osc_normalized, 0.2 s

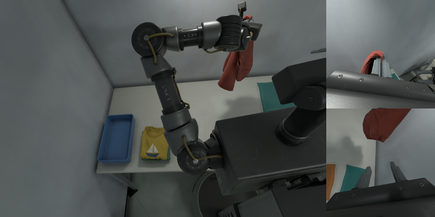R 416 -367 447, 61 54 -57, 63 10 77, 54. L 524 -74 622, 76 -60 -26, -62 -78 0, 4. Base. Camera -120 300 1074, 56 4 -83, -13 -98 -14

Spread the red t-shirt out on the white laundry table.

[0.000, 0.000, 0.000, 0.000, 0.000, 0.000, 0.02, 0.000, 0.000, 0.000, 0.000, 0.000, 0.000, 0.91, 0.000, 0.000, 0.000]
